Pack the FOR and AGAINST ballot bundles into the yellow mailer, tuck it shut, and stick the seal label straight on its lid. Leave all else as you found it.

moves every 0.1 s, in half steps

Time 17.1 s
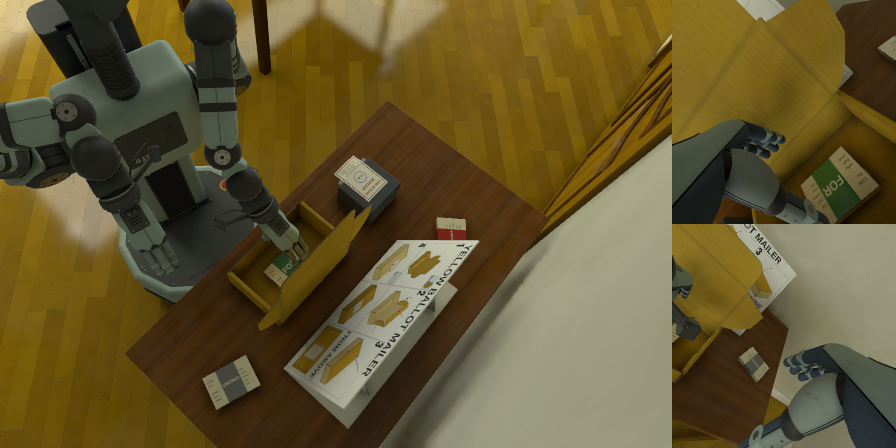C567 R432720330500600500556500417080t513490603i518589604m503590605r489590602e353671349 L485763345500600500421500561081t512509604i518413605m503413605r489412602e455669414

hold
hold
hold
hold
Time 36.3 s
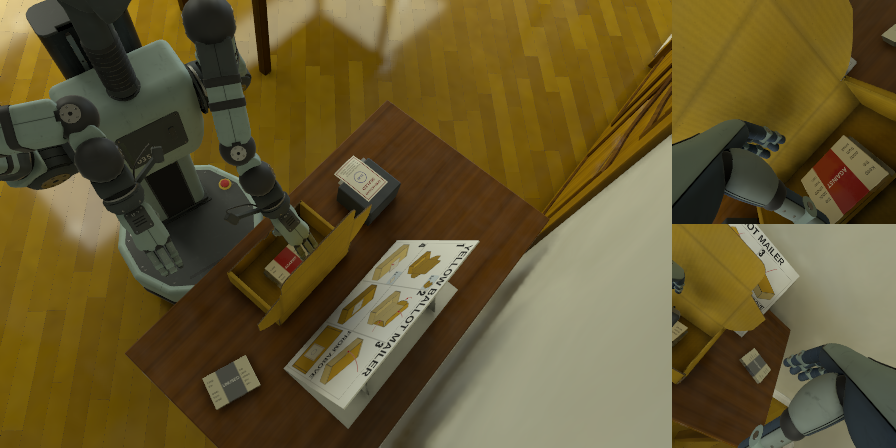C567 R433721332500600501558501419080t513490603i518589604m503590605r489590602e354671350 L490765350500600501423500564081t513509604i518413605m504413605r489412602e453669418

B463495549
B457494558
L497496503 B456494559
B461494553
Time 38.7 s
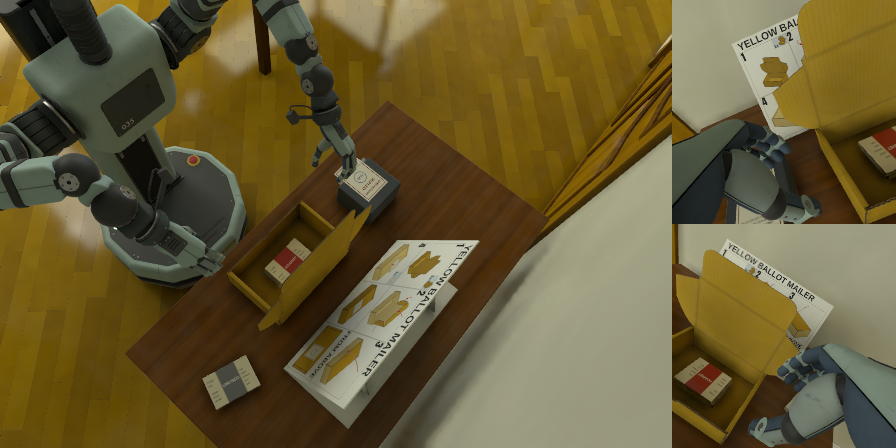C567 R451730332524593526574500432052t513507605i518571606m503572605r490572602e353690337 L510752389475590463414498552053t513496605i518431605m504430605r489430602e465677473

R543528402525504475500t500504500i500499500m500499500r500495500 L579470478468506517500t500491500i500505500m500505500r500505500
R543530400523504476500t501513498i500494499m500497499r500495500 L579474471472506515500t500489500i500504500m500504500r500504500
R541530402523504476500t500499500i500497500m500498500r500498500 L579476467477504513500t500496500m500501500
R542528404523504476500t500502500i500495500m500495500r500497500 L576480464482502509500t500488498i500509498m500505499
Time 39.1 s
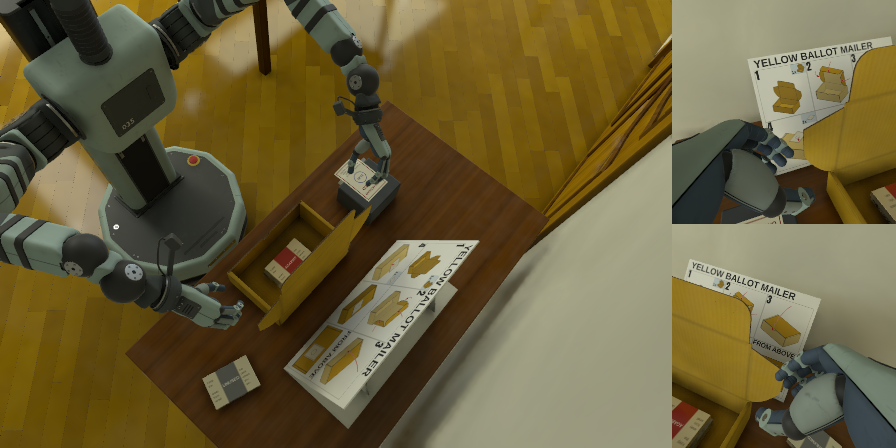C567 R463737308543579543571500430032t513519604i518563605m503565605r490563602e359703329 L529745382461574445418499557034t513485604i518439605m504438605r489438602e479691474

R538524415522502479500t500501500i500499500m500499500 L564484466486502508500t499500500i500501500m499501500
R531522430517502483500t501514497i500493498m500497499 L550488474488502507500t500499500
R515512462508502488500t500499500i500499500m500499500 L527492487t500501501i500496501
R503500490502502495500t500505500i500496500m500497500 Lm500499500
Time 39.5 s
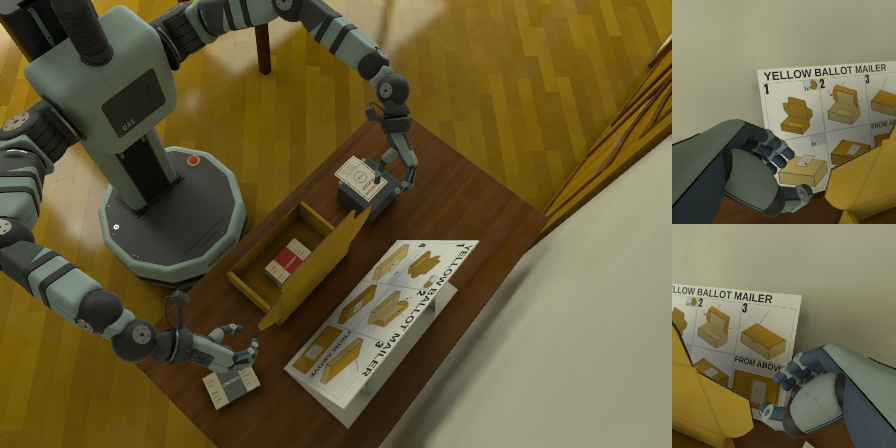C567 R470742292552567552570500429023t513524603i518558604m503562605r490562602e368712326 L541743375456567440419499558031t513483604i518440605m503440605r489439602e486702467

Rt499493502i500503501m500500501
hold
hold
Rt500498500
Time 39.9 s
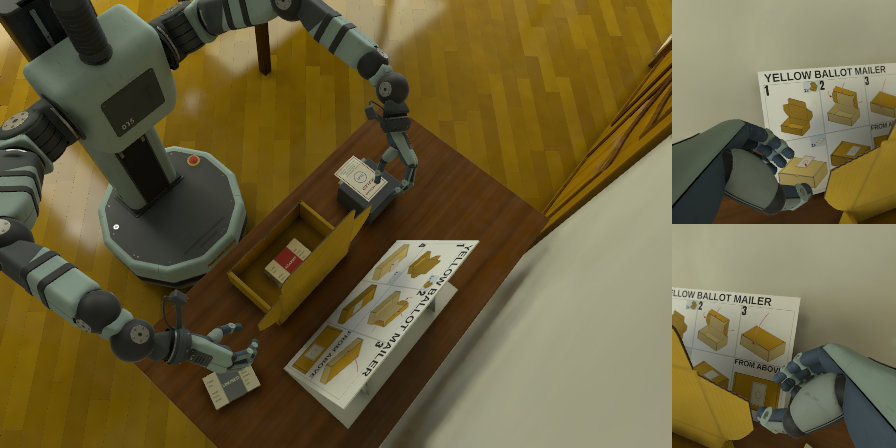C567 R470741292553567552570500429030t513518605i518560605m503561605r490562602e368712326 L540742376457567440419500558030t513482605i518439605m503439605r489439602e486702467

L497500499
R499500503 L496500500
hold
hold
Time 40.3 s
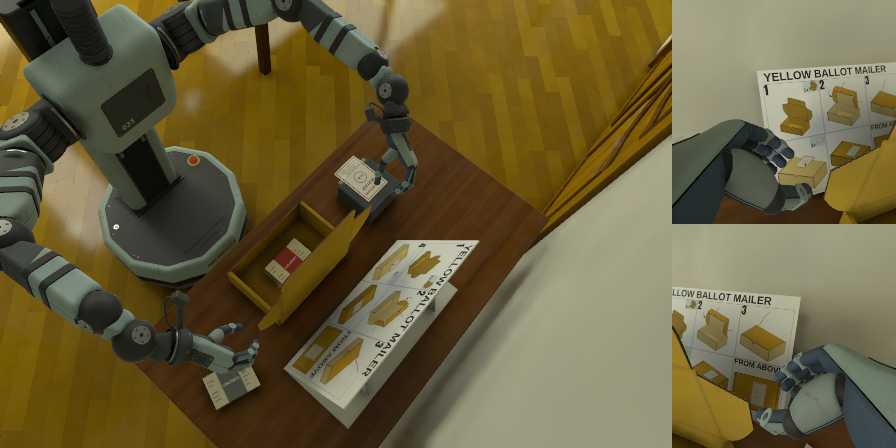C567 R470741292553567552570500429031t513517605i518561605m503561605r490562602e368712326 L540742375457567440419500558030t513482605i518439605m503439605r489439602e486702467

hold
R505508513t500504500i500497500m500496500r500496500 L487508490t500496500i500503500m500503500r500504500
R513516523t500506500i500495500m500494500r500495500 L476516477t500495500i500505500m500505500r500505500
R514520525r500495500 L472518472t500495500i500505500r500505500
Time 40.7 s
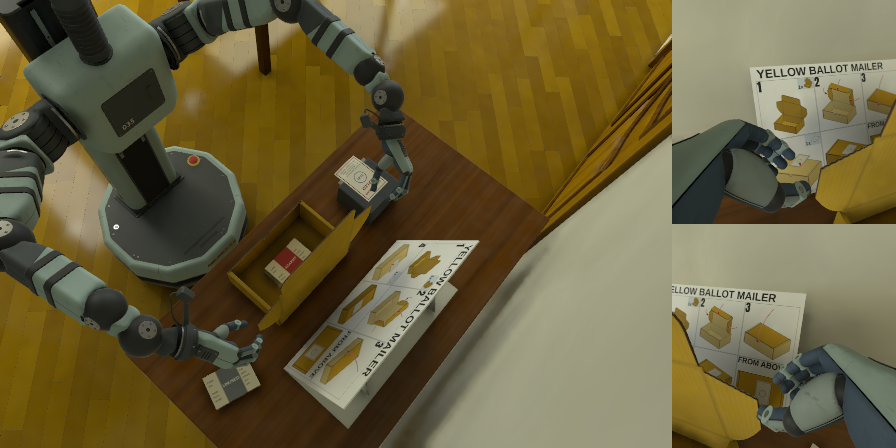C567 R473744295553567552570500428023t513521605i518557605m503557606r490558602e368713326 L537745372457567440419500558024t513479605i518442605m503442605r489442602e486702466

R514520525t500505500i500495500m500494500r500495500 L475516473t500495500i500505500m500505500r500505500
R516520526t500505500i500495500m500494500r500495500e509520496 L473518474t500496500i500505500m500505500r500505500
R516518526i500495500m500494500r500495500e512518498 L473518474497500499500t500496500i500505500m500505500r500505500
R514520525t500505500i500495500m500494500r500495500 L473518474t500495500i500505500m500505500r500506500
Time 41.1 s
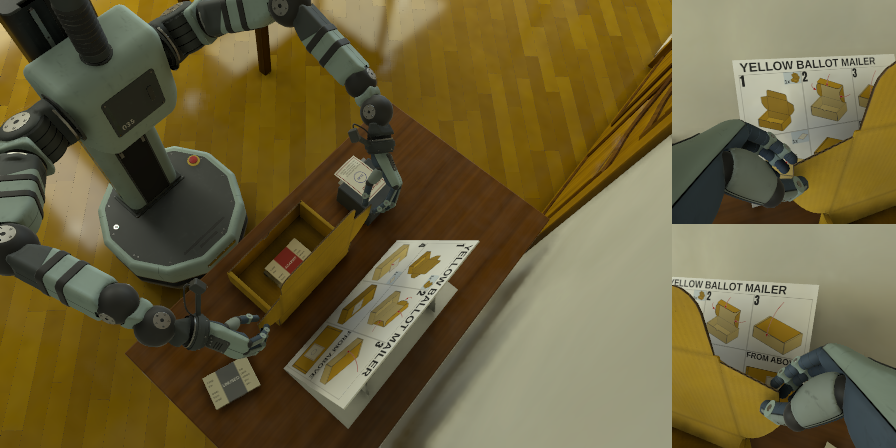C567 R476749300553567552570500428012t513526605i518552605m503551606r490552602e369715325 L532749365457567439419500558013t513474605i518448605m503448605r489448602e485702463

R514518525t500505500i500495500m500494500r500495500 L474516476t500495500i500505500m500505500r500506500
R508510516t500505500i500495500m500494500r500495500 L483508485t500495500i500505500m500505500r500506500
R501502508502504499500t500505500i500495500m500494500r500494500 L492502497500498500500t500495500i500506500m500505500r500506500
R496498506502516499500t500505500i500494500m500495499r500494500 L493498505500486500500t499495500i500506500m500505500r500505500
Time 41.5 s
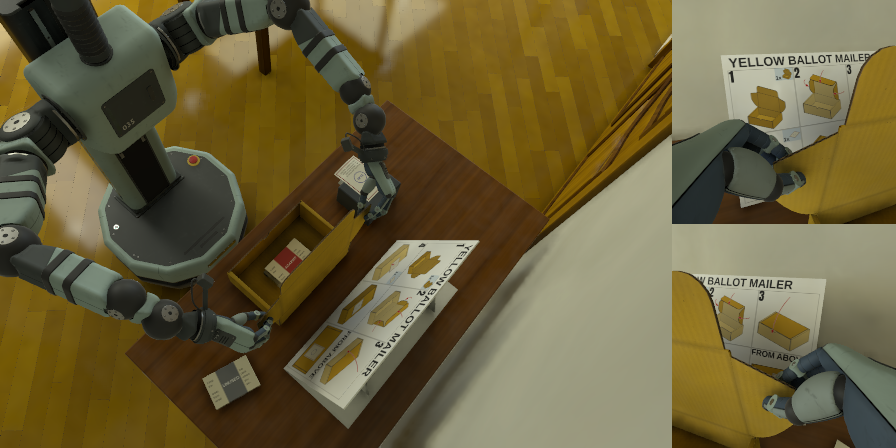C567 R478751303555567551568500426002t513531605i518546606m503545606r490546603e370716325 L529751363458566438418500557003t513469605i518454606m503454605r489454603e485701461

R491498510500528500500t500502500i500496500m500498499r500494500 L490498508500472500500t499500500i500505500m500505500r500501499
R488498513500534500500t500506497i500498498m500498498r500498499 L486498508500464500500t500495498i500502498m500500499r501503499
R490498513500536500500t501511496i500497498m500497498r500497499 L483498507500464500500t501490496i499503497m500500498r501504498
R492498512500538500500t502514495i500497498m500496498r501496498 L485498506500464500500t502486495i499503497m500501498r501503499
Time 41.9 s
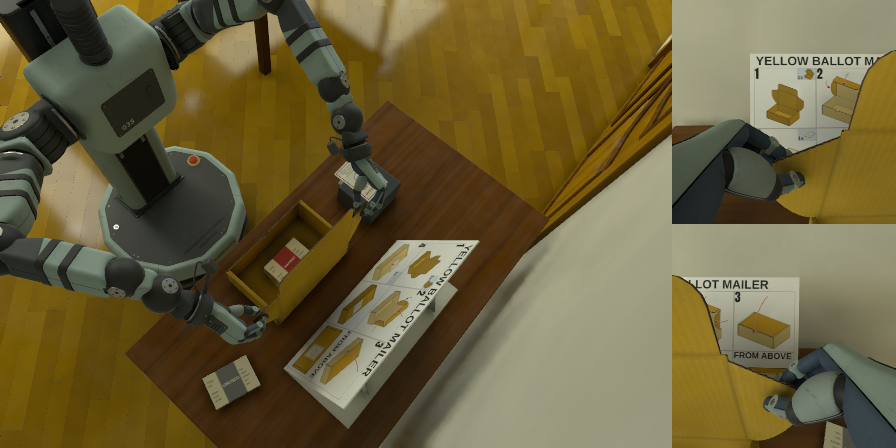C567 R477751304565567537550500413000t512531605i518543605m503544606r489546603e365714325 L528751364473566430407501536001t512469605i518457605m503455605r489454603e480693462

R492500514500536500500 L485498506501464502500t502488496r501504498
R493500516500536500500 L483498507501464502500i500504499r501505498
R494500517500536500500 L482498505500464500500m501503499
R493500520501536502500m501495498r501494497 L480500504500464500500
